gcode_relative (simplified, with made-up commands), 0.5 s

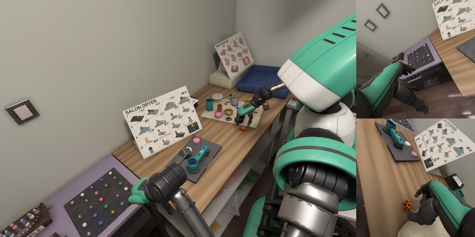R 373 -297 52, 0 0 -100, 89 45 0, 28, tips 15 17 124, 15 77 125, 6 43 75, -10 40 66, -21 39 59. L 445 429 278, 0 0 -100, -100 0 0, 96, tips 15 12 123, 21 -106 124, 4 -106 125, -13 -107 122, -28 -104 102. Base. Camera 164 602 799, 49 -64 -59, -84 -52 -15

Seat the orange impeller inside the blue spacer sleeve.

T1 G91 G1 X0.5 Y-0.9 Z-22.8 A-0.2 B0.2 C-0.2 S28.2
